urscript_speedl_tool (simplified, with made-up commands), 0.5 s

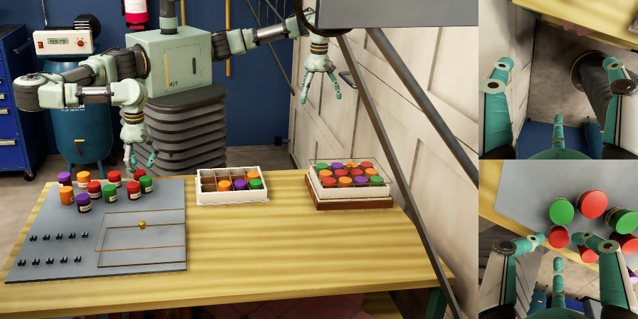R -319 685 1331, 0 100 0, -99 0 -15, 49, tips 0 -33 147, 28 16 147, -28 16 147. L 273 534 1587, 0 100 0, -62 0 -78, 142, tips 0 82 147, 71 -41 147, -71 -41 147. Base. Camera 769, 0 45 89, 100 0 0

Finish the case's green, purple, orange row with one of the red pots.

right: speedl(in_tool([0.000, 0.000, 0.002, 0.00, 0.00, -0.01]), a=5)
right: rq_move(168)
right: set_thumb([0.000, 0.000, 0.000])
right: set_index([0.000, 0.000, 0.000])
right: set_middle([0.000, 0.000, 0.000])
left: speedl(in_tool([0.000, 0.000, 0.000, 0.00, 0.00, 0.00]), a=5)
left: rq_move(0)
left: set_thumb([0.000, 0.000, 0.000])
left: set_index([0.000, 0.000, 0.000])
left: set_middle([0.000, 0.000, 0.000])
set_base([0.000, 0.000, 0.000])
